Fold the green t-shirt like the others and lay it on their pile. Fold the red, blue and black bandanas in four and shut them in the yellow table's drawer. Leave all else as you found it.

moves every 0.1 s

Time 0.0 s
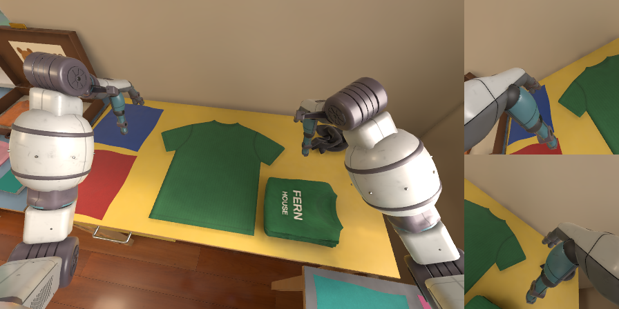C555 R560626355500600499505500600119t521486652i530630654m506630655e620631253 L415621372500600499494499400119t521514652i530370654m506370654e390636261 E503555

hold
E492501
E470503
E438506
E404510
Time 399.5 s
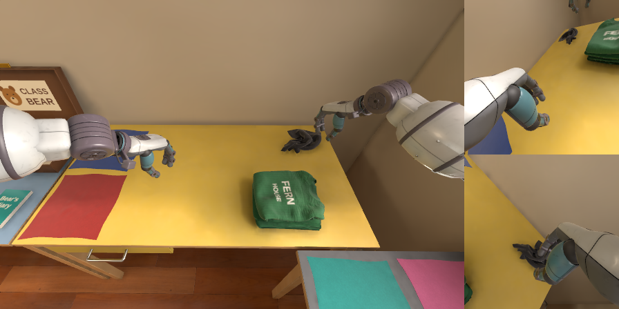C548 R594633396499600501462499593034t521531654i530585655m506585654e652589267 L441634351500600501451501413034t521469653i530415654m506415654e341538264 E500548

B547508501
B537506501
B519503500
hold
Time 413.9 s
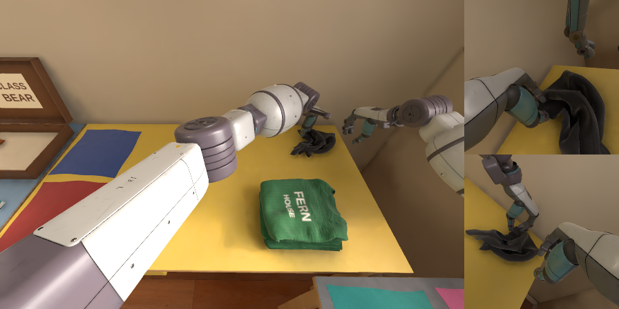C548 R621636393498599510479490597032t521532654i530584655m506584654e653597252 L585652419501600501441501419027t521466654i530417656m506420655e489578319 E500548

L501501499499496501500
L502500499499496500500t500501500
L502500499499496500500
L502500499500497501500
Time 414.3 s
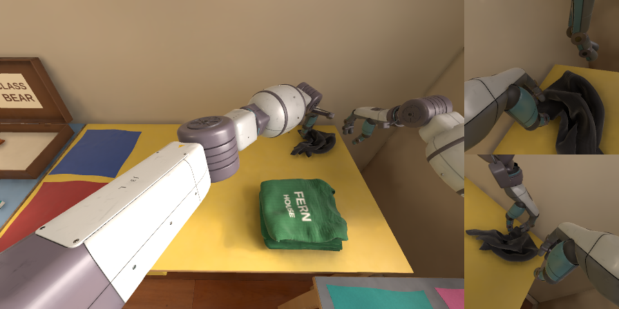C548 R621636393498599510479490597032t521532654i530584655m506584654e653597252 L586652419500600500445500416033t521469653i530415655m506415654e490577319 E500548

L502500499500497501500
L501500499500496500500
L501500499499496500500
hold
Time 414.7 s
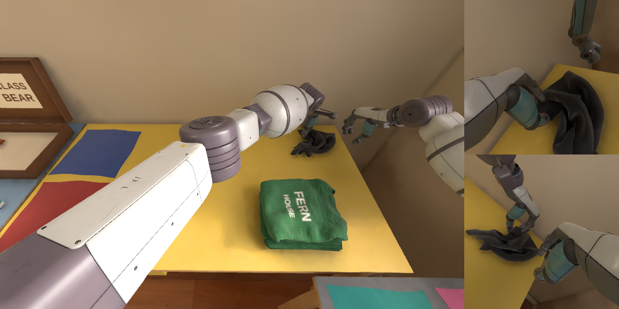C548 R621636393498599510479490597032t521532654i530584655m506584654e653597252 L587652419500600499449499414033t521469653i530415655m506415654e491577318 E500548

L502499500500499500500
L500500500
hold
hold
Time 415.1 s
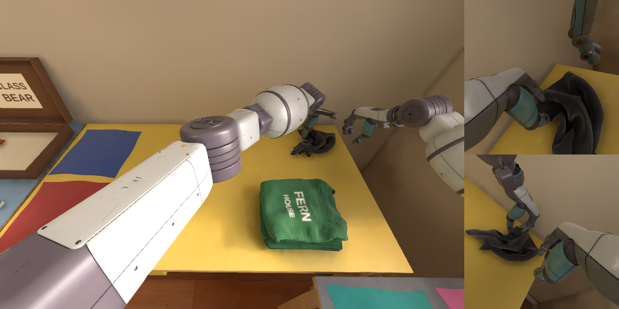C548 R621636393498599510479490597032t521532654i530584655m506584654e653597252 L587652419500600500450500413033t521469653i530415655m506415654e491577318 E500548

hold
hold
L500504500
L500507500
L501509500
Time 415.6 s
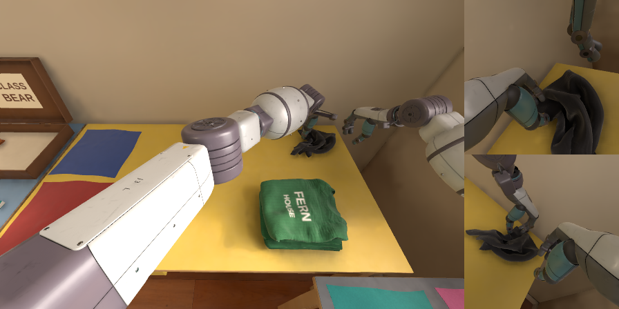C548 R621636393498599510479490597032t521532654i530584655m506584654e653597252 L587654419500600499450499414033t521469653i530415655m506415654e492577318 E500548

L501508500
L500507500
L499507500
hold
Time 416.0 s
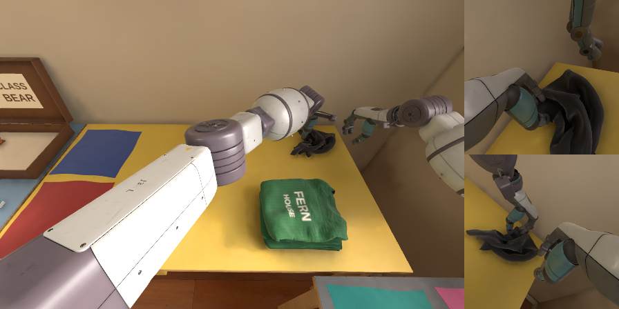C548 R621636393498599510479490597032t521532654i530584655m506584654e653597253 L587654419500600500450500414033t521469653i530415654m506415654e494578318 E500548

hold
Lt500498500i500501500m500501500
Lt500495500i500505500m500504500
L499507499
Lt500495500i500505500m500504501
Lt500495500i500505500m500504501
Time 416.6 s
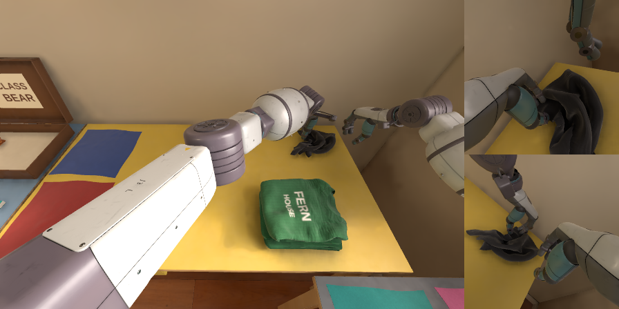C548 R621636393498599510479490597032t521532654i530584655m506584654e653597253 L587654419500600499450499414027t521466653i530420655m506419654e493578318 E500548

Lt500495500i500505500m500505500
Lt500494500i500505500m500505500
Lt500493499i500505500m500505500
Lt501492499i500505500m500505500
